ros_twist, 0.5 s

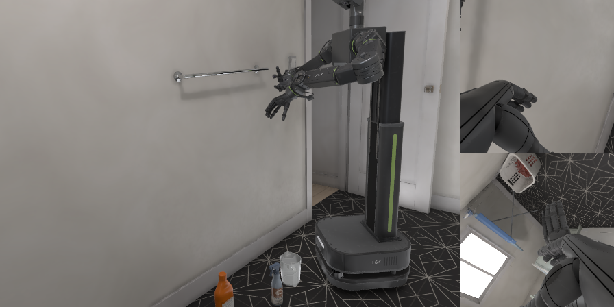R 460 89 1140, 43 72 54, 16 53 -83, 81, tips 13 -10 103, 18 89 104, 3 90 105, -11 90 102, -24 88 86. L 483 200 968, 44 23 -87, -46 89 0, 81, tips 13 10 103, 18 -89 104, 3 -89 105, -11 -90 102, -24 -88 86. Camera 726 1750 1222, -1 -97 -26, -100 3 -6

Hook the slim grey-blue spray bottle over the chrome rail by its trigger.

right_twist: {linear: {x: -0.072, y: 0.005, z: -0.168}, angular: {x: -0.40, y: 0.51, z: 0.05}}
right_gripper: {position: 0.081}
right_thumb: {thumb_x: 0.000, thumb_y: 0.000, thumb_z: 0.000}
right_index: {index_x: 0.000, index_y: 0.000, index_z: 0.000}
right_middle: {middle_x: 0.000, middle_y: 0.000, middle_z: 0.000}
right_ring: {ring_x: 0.000, ring_y: 0.000, ring_z: 0.000}
right_little: {little_x: 0.000, little_y: 0.000, little_z: 0.000}
left_twist: {linear: {x: 0.000, y: 0.001, z: 0.000}, angular: {x: 0.00, y: 0.00, z: 0.00}}
left_gripper: {position: 0.081}
left_thumb: {thumb_x: 0.000, thumb_y: 0.000, thumb_z: 0.000}
left_index: {index_x: 0.000, index_y: 0.000, index_z: 0.000}
left_middle: {middle_x: 0.000, middle_y: 0.000, middle_z: 0.000}
left_ring: {ring_x: 0.000, ring_y: 0.000, ring_z: 0.000}
left_little: {little_x: 0.000, little_y: 0.000, little_z: 0.000}
